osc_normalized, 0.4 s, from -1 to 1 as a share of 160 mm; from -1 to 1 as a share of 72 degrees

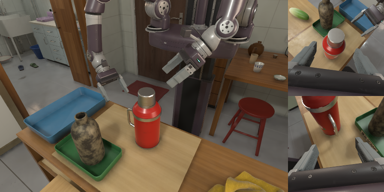R 428 -199 182, 23 71 -67, 95 -32 -1, 94. L 410 51 342, 42 -59 -68, -82 -58 0, 94. Base. Camera 902 267 627, -68 -45 -57, -54 84 -2

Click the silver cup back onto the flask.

done
